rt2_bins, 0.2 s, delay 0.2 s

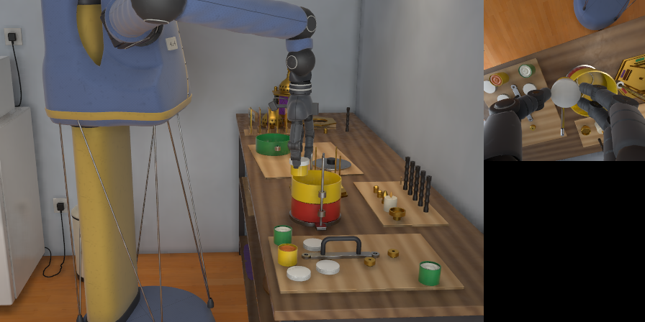R 621 -422 206, 2 0 -100, 13 99 0, 48, tips 0 -35 177, 15 36 178, -15 35 178. Base. Camera 753 -2024 677, -17 94 -29, 98 18 0

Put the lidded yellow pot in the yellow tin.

0 130 140 120 128 128 134 200 128 128 128 128 128 128 128 128 128 128 128 128
